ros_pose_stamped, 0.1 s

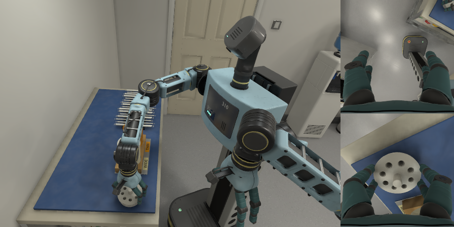R 502 50 44, 0 0 -100, 71 -71 0, 86, tips 19 -51 131, 19 51 131, -19 52 131, -19 -52 131. L 302 331 322, 0 0 -100, 0 -100 0, 112, tips 19 66 131, 19 -66 131, -19 -66 131, -19 66 131. Base. Camera 592 545 795, -35 -73 -58, -92 39 7
right_pose: {position: {x: 0.5016, y: 0.0499, z: 0.0438}, orientation: {x: -0.924, y: -0.383, z: 0.001, w: 0.001}}
right_gripper: {position: 0.0862}
right_thumb: {thumb_x: 0.0190, thumb_y: -0.0511, thumb_z: 0.1310}
right_index: {index_x: 0.0186, index_y: 0.0514, index_z: 0.1315}
right_middle: {middle_x: -0.0186, middle_y: 0.0520, middle_z: 0.1312}
right_ring: {ring_x: -0.0186, ring_y: -0.0516, ring_z: 0.1314}
left_pose: {position: {x: 0.3018, y: 0.3310, z: 0.3224}, orientation: {x: -1.000, y: 0.000, z: 0.001, w: 0.000}}
left_gripper: {position: 0.1117}
left_thumb: {thumb_x: 0.0185, thumb_y: 0.0661, thumb_z: 0.1310}
left_index: {index_x: 0.0186, index_y: -0.0661, index_z: 0.1310}
left_middle: {middle_x: -0.0186, middle_y: -0.0661, middle_z: 0.1310}
left_ring: {ring_x: -0.0186, ring_y: 0.0661, ring_z: 0.1310}
base: {forward: 0.0000, left: 0.0000, turn_left: 0.000}

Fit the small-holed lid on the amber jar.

right_pose: {position: {x: 0.5016, y: 0.0484, z: 0.0651}, orientation: {x: -0.924, y: -0.383, z: 0.001, w: 0.001}}
right_gripper: {position: 0.0712}
right_thumb: {thumb_x: 0.0187, thumb_y: -0.0378, thumb_z: 0.1320}
right_index: {index_x: 0.0186, index_y: 0.0307, index_z: 0.1320}
right_middle: {middle_x: -0.0186, middle_y: 0.0303, middle_z: 0.1318}
right_ring: {ring_x: -0.0186, ring_y: -0.0309, ring_z: 0.1323}
left_pose: {position: {x: 0.3018, y: 0.3309, z: 0.3224}, orientation: {x: -1.000, y: 0.000, z: 0.001, w: 0.000}}
